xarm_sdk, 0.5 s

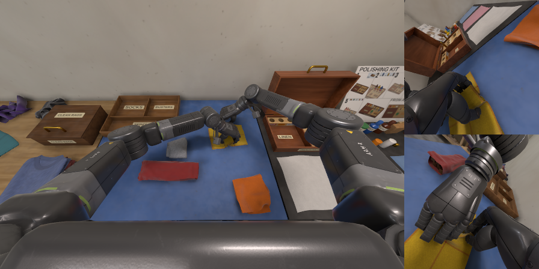R 534 -130 44, -1 2 -100, -9 100 2, 0, tips 14 35 124, 24 47 125, 4 49 126, -13 47 122, -28 49 109. L 445 -138 23, 5 -1 -100, -8 100 -1, 44, tips 15 -17 124, 21 -76 125, 4 -76 125, -12 -77 122, -27 -79 109. Base. Head 0 54. Camera 68 -1 623, 58 0 -82, 0 -100 0
right.set_servo_cartesian([533.9, -129.7, 44.0, 178.9, -0.4, -174.8])
right.set_gripper_position(0)
right.move_thumb(13.9, 34.8, 124.2)
right.move_index(23.6, 47.2, 124.7)
right.move_middle(3.8, 49.4, 125.8)
right.move_ring(-12.7, 46.6, 122.0)
right.move_little(-27.9, 49.3, 109.3)
left.set_servo_cartesian([444.5, -137.7, 23.2, -179.3, 2.7, -175.4])
left.set_gripper_position(389)
left.move_thumb(14.8, -17.1, 124.0)
left.move_index(20.8, -75.8, 125.0)
left.move_middle(4.3, -76.3, 125.2)
left.move_ring(-12.3, -77.0, 121.7)
left.move_little(-27.3, -78.6, 109.1)
base.move(0.0, 0.0, 0.0)
head.move(0.0, 54.5)

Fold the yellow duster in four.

right.set_servo_cartesian([534.5, -131.3, 52.2, 178.9, -0.3, -174.8])
right.move_thumb(17.1, 56.3, 116.4)
right.move_index(19.8, 36.0, 119.6)
right.move_middle(4.2, 43.7, 122.2)
right.move_little(-27.8, 50.0, 109.3)
left.set_servo_cartesian([444.4, -138.9, 25.4, -179.3, 2.8, -175.4])
left.set_gripper_position(387)
left.move_thumb(14.9, -17.2, 124.0)
left.move_index(20.8, -75.7, 125.0)
left.move_middle(4.6, -76.7, 124.8)
left.move_ring(-12.3, -77.2, 121.6)
base.move(0.1, 0.0, 0.0)
